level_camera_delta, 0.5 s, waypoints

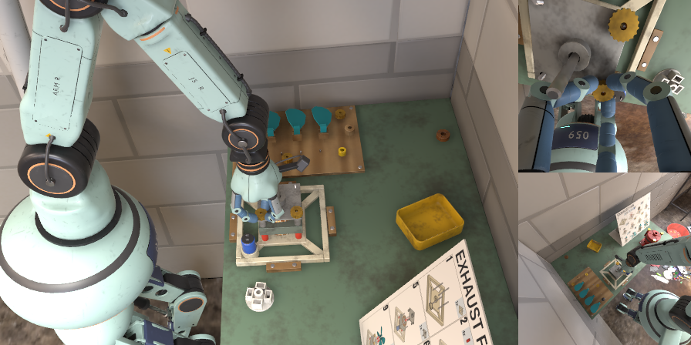R -92 941 682, 1 100 -1, -28 0 -96, 17, tips 0 -17 145, 13 3 145, -13 13 146. Base. Camera 1035, -8 77 64, 99 10 0

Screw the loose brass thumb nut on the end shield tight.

R499500500500501500487t500499500i501500500m500501500 B500500500
